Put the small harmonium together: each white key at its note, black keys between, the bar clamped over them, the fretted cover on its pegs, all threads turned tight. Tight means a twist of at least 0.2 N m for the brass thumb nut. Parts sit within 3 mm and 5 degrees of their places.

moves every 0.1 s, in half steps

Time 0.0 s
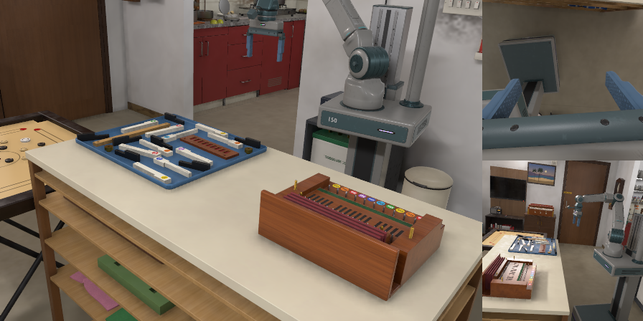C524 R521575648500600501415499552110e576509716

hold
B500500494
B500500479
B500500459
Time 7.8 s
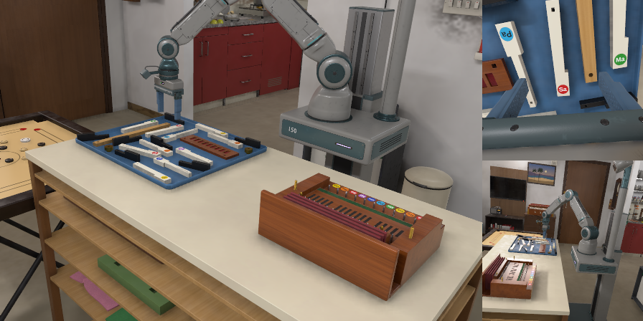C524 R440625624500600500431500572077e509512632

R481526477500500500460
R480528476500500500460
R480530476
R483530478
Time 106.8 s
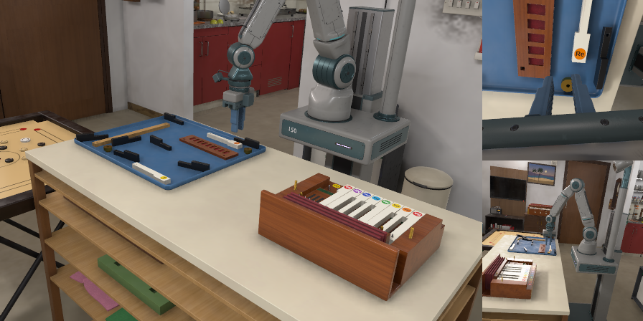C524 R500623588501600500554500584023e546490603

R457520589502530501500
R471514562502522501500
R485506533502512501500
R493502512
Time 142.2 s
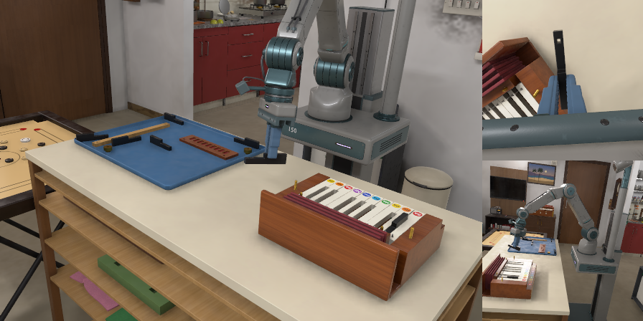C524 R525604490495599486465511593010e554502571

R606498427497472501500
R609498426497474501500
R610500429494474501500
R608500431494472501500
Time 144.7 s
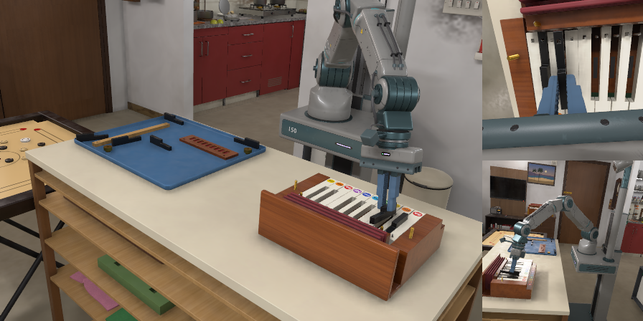C524 R581615454503598479425516564010e572522547

R503508499513502506500
R502508497516502508500
R503506495516502508500
R502508497516502505500
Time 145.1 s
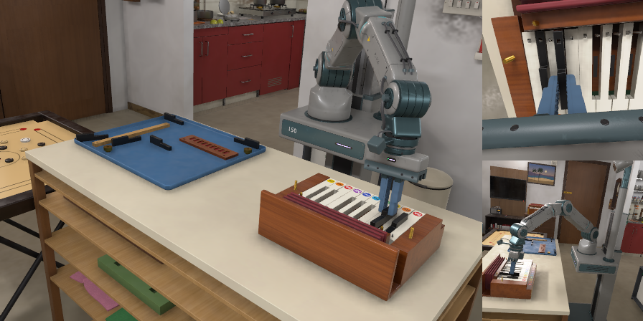C524 R582616453498600490425505566010e576529542

R501508498513500501500
R501510498511498497500
R500512500508500495500
R500510500506500494500
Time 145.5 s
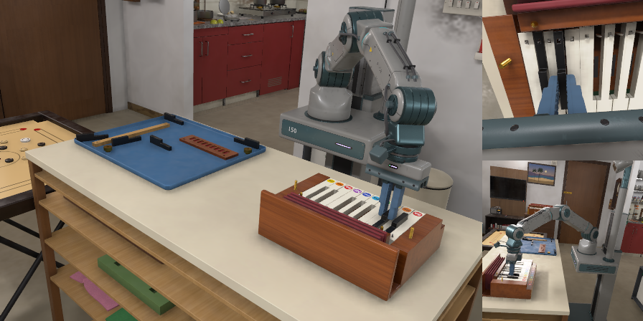C524 R582618453498600499425499567010e576536538

R500508500
R500504500501500498500
hold
hold
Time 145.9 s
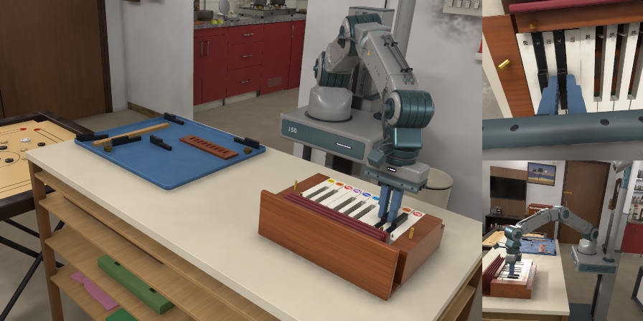C524 R582619453500600500425500567010e575538538

R500502500500500500510
R500502500500500500504
R501498498501500498500
R501486498
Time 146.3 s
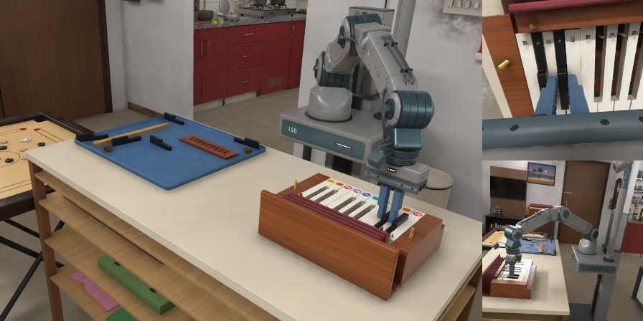C524 R582619453500600501425500567014e575538538

R496470502
R487448513500496500500
R471440529500490500500
R442460556500482500503
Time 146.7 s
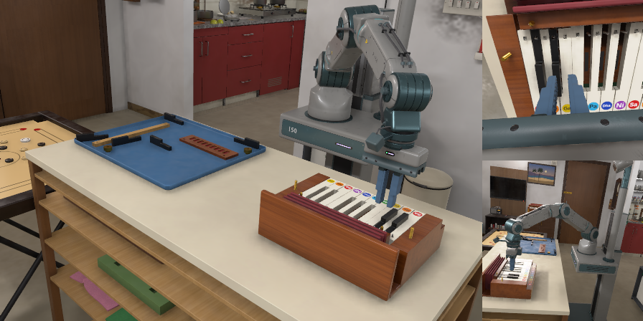C524 R579610455500600501423500564014e573531541

R418488579500476500504
R408500589500472500500
R408498589502472501500
R409498587502472501500
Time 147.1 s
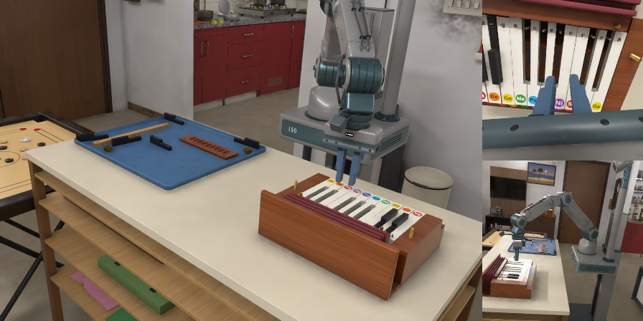C524 R560608473500600500412500547018e562515554

R408500589502472501503
R408500589500472500500
R409500587500472500500
R409500587502472501500
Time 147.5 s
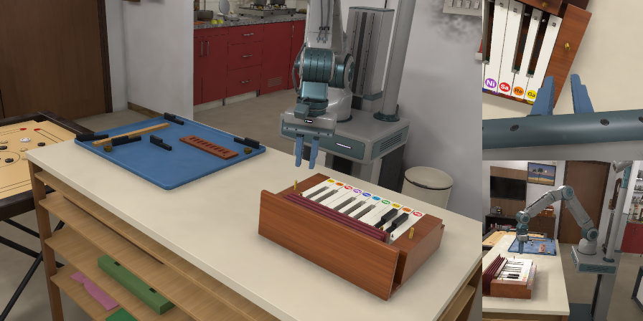C524 R540608492500600500404500527021e552505568

R408502589503472499500
R410504590503472499500
R409506587500472500503
R409510587500472500500
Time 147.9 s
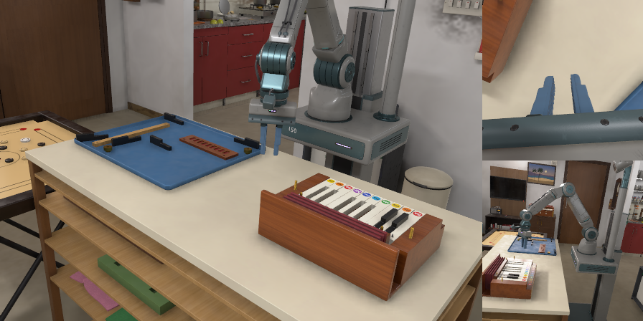C524 R520609511500600500400500506024e544500580

R409512587502472501500
R411514588502472501500
R411516588502472501500
R411516588502472501500e454504549
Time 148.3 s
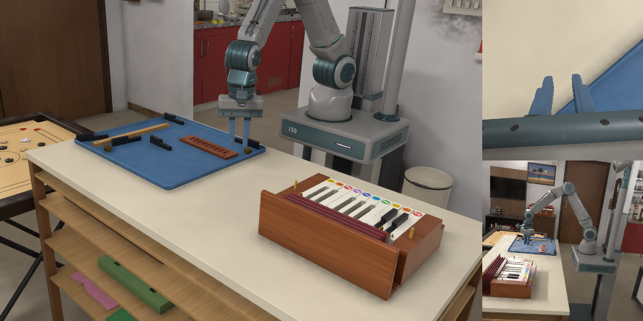C524 R500612530500600500401500485024e535499590

R409516587500472500500e452508551
R409514587500472500500
R411514588502472501500
R411514588502472501500
